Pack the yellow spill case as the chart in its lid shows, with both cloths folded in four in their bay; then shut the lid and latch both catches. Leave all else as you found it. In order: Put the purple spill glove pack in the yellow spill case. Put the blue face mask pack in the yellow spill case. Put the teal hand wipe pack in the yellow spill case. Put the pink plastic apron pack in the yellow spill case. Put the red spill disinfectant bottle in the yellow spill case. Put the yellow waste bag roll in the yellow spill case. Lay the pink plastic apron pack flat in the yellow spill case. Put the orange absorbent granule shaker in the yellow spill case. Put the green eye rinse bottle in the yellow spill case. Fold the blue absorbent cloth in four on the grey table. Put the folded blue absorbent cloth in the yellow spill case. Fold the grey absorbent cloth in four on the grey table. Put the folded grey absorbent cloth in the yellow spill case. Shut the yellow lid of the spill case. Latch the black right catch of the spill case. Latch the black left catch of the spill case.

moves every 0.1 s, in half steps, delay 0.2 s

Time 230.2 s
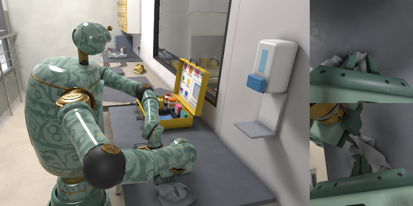C522 R516652423486588545595500530002e475579350 L508665442513599495538500592029e489596515

hold
hold
L497502501500500500495
hold
hold
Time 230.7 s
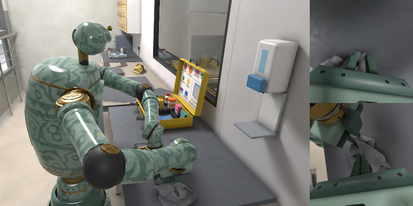C522 R516652423486588545595500530002e475579351 L508665442513599495538500592019e489596514

hold
L500502500500500500495
hold
hold
hold
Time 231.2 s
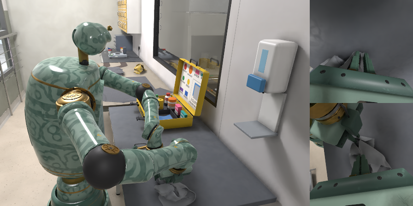C522 R516652423486588545595500530002e475579350 L508665442513599495538500592014e489596514

L499502502500500500496
hold
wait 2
L498502499500500500497
hold
